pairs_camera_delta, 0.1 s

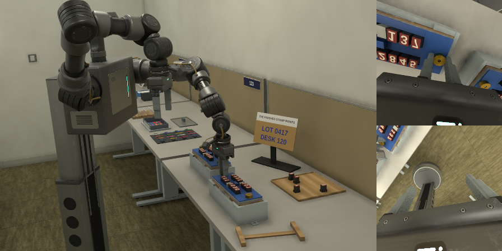R -84 -50 1463, 6 96 26, -24 26 -93, 110. L 145 190 1773, 6 96 26, -38 -21 90, 24. Base. Camera 750, -6 -96 -26

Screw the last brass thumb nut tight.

R: position x=+0 y=+0 z=+0 | L: position x=-1 y=+0 z=+0 grip=+10 | base forward=+0 left=+0 turn_left=+0.0
